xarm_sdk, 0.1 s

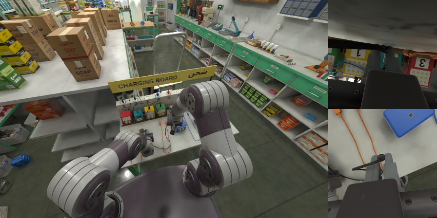R 391 -202 134, 18 -6 -98, -31 -95 0, 11. L 477 -14 18, 87 -5 -49, 6 100 0, 11. Base. Camera 17 -23 772, 64 -19 -74, -29 -96 0
right.set_servo_cartesian([391.5, -202.3, 134.4, -179.9, -11.1, -18.1])
right.set_gripper_position(96)
left.set_servo_cartesian([476.8, -13.8, 18.1, -179.7, 60.5, 176.8])
left.set_gripper_position(102)
base.move(0.0, 0.0, 0.0)

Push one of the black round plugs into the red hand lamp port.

right.set_servo_cartesian([391.7, -202.7, 134.3, -179.9, -11.1, -18.1])
right.set_gripper_position(2)
left.set_servo_cartesian([477.2, -14.8, 17.3, -179.3, 60.4, 177.0])
left.set_gripper_position(0)
base.move(0.1, 0.1, 0.0)
